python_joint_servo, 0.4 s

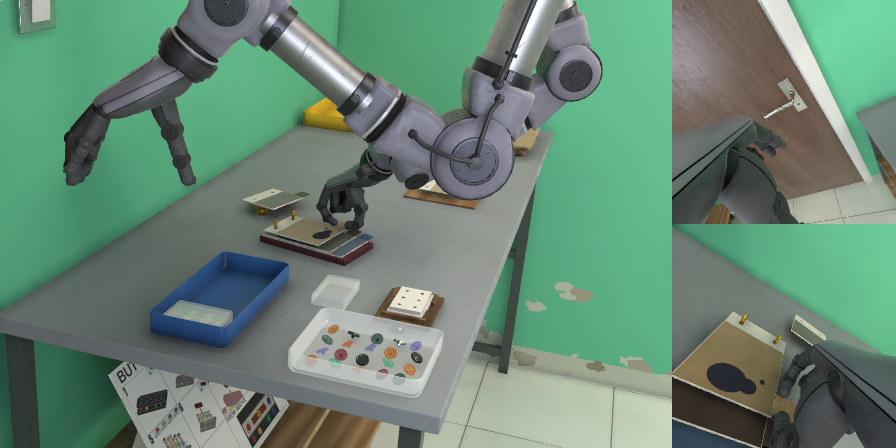R joints -29 4 87 -37 -36 70, 255 -357 22, 0 0 -100, 76 -65 0, 7, tips 15 30 109, 22 59 110, 5 44 66, -12 42 58, -27 39 53. L joints 11 5 116 4 -89 2, 506 290 317, 0 0 -100, -100 0 0, 96, tips 15 12 123, 26 -105 124, 5 -106 125, -16 -106 122, -40 -102 103. Torso joints 742. Base. Camera 297 1235 626, -2 -94 -35, -100 0 6
right.servo_j([-0.511, 0.078, 1.523, -0.652, -0.625, 1.223])
right.gripper.move(0.007)
right.move_thumb(0.015, 0.030, 0.109)
right.move_index(0.022, 0.059, 0.110)
right.move_middle(0.005, 0.044, 0.066)
right.move_ring(-0.012, 0.042, 0.058)
right.move_little(-0.027, 0.039, 0.053)
left.servo_j([0.184, 0.081, 2.021, 0.073, -1.558, 0.036])
left.gripper.move(0.096)
left.move_thumb(0.015, 0.012, 0.123)
left.move_index(0.026, -0.105, 0.124)
left.move_middle(0.005, -0.106, 0.125)
left.move_ring(-0.016, -0.106, 0.122)
left.move_little(-0.040, -0.102, 0.103)
torso.move(0.742)
base.move(0.000, 0.000, 0.000)

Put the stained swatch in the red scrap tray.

right.servo_j([-0.543, 0.078, 1.625, -0.607, -0.682, 1.162])
right.gripper.move(0.000)
right.move_thumb(0.018, 0.047, 0.101)
right.move_index(0.021, 0.043, 0.100)
right.move_middle(0.005, 0.044, 0.064)
right.move_ring(-0.012, 0.043, 0.057)
right.move_little(-0.027, 0.040, 0.052)
